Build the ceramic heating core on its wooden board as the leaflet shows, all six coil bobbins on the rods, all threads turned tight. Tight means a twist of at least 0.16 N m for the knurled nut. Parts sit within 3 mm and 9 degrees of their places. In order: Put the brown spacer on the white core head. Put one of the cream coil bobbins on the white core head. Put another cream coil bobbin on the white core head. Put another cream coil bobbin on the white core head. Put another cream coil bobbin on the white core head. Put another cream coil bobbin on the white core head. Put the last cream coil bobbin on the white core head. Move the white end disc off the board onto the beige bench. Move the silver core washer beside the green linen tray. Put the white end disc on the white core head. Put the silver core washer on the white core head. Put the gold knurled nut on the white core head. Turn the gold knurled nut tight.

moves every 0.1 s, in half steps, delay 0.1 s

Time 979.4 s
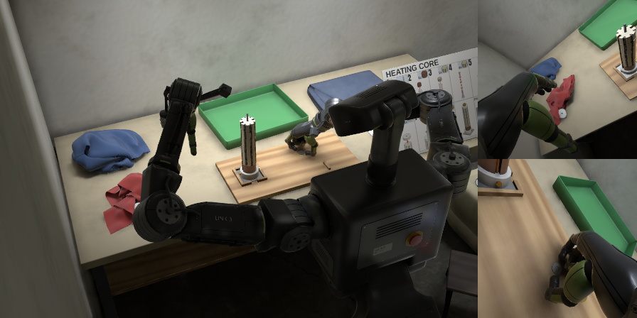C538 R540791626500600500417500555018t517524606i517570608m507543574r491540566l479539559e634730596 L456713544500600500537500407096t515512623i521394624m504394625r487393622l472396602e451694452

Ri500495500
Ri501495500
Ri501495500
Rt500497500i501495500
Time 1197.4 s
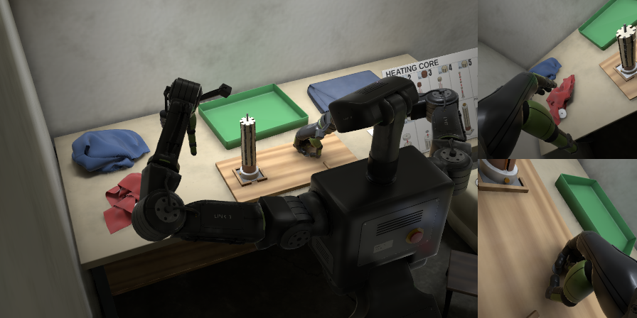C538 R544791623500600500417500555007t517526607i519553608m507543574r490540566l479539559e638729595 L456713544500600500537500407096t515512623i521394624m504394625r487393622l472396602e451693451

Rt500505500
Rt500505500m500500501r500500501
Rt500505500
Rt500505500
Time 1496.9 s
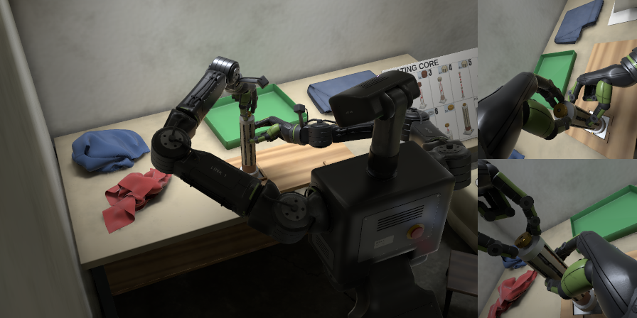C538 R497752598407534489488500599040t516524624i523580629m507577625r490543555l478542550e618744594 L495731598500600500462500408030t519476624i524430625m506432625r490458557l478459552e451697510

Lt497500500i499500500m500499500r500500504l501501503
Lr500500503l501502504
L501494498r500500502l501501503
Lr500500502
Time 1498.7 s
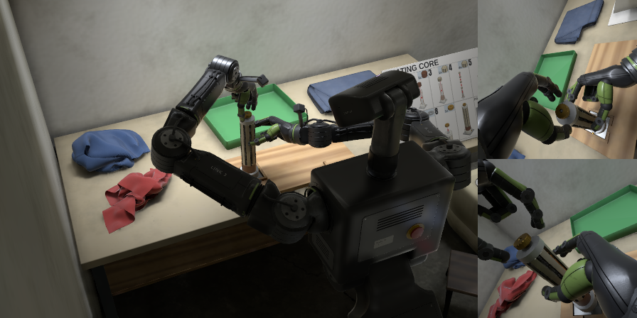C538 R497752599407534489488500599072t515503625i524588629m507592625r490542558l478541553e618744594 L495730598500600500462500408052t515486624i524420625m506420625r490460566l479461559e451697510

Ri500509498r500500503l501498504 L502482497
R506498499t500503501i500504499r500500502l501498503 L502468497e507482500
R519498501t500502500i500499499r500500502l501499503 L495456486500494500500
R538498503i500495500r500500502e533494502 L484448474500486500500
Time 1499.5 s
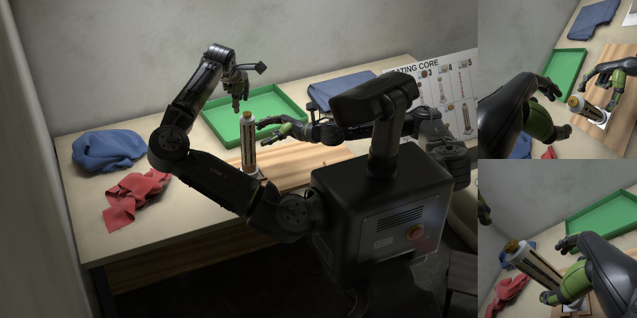C538 R510750600407534489489500599079t515500624i524594626m507594625r490541565l479539559e634741594 L488715589501600501480501402052t515487624i524420625m506420625r490460566l479461559e450690499

R562470506e564474490 L472468464499476502500
R542476506e543478492 L483476475500486500500
R523490502500500500500 L492490487499494502500
L498494496499498502500
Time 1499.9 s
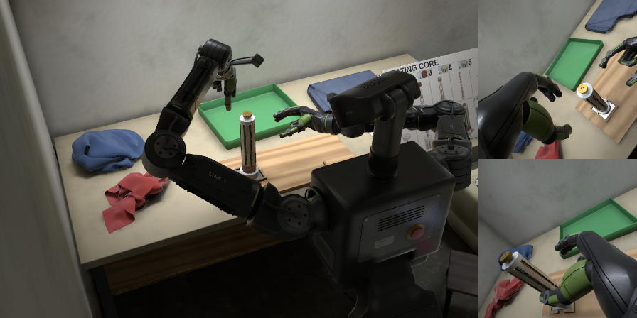C538 R522745601407534489489500599079t515500624i524594626m507594625r490540566l479539559e644737592 L482709582500600500495500400052t515487624i524420625m506420625r490460566l479461559e449688494

hold
hold
hold
hold
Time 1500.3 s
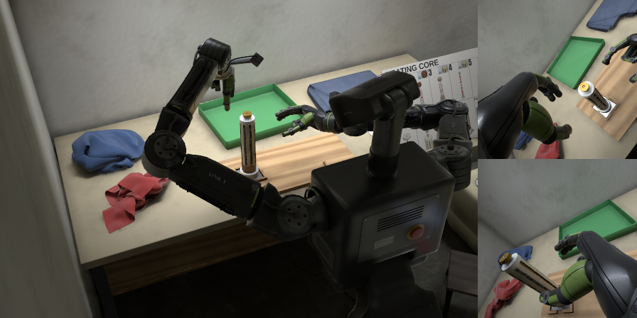C538 R522744601407534489489500599079t515500624i524594626m507594625r490540566l479539559e644736592 L482709582500600500496500400052t515487624i524420625m506420625r490460566l479461559e449688495

hold
hold
hold
hold
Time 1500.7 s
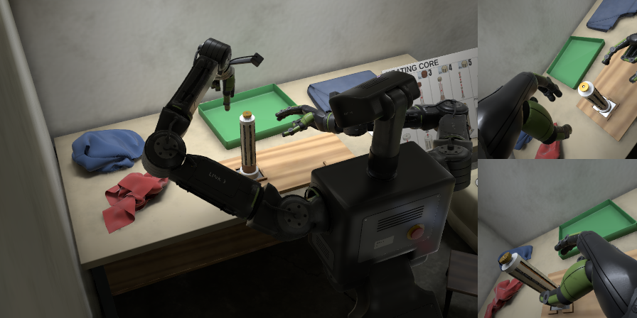C538 R522744601407534489489500599079t515500624i524594626m507594625r490540566l479539559e644736592 L482709582500600500495500400052t515487624i524420625m506420625r490460566l479461559e449688495

hold
R501498498
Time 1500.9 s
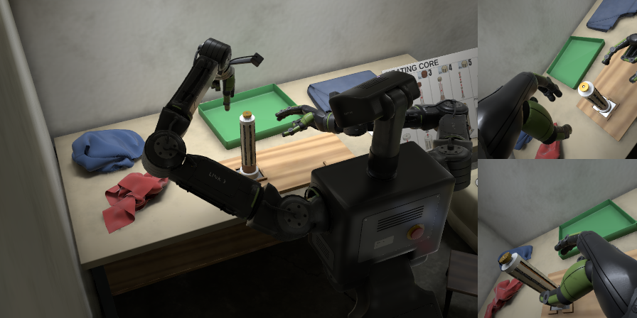C538 R522744601407534489489500599079t515500624i524594626m507594625r490540566l479539559e644736592 L482709582500600500495500400052t515487624i524420625m506420625r490460566l479461559e449688495

done
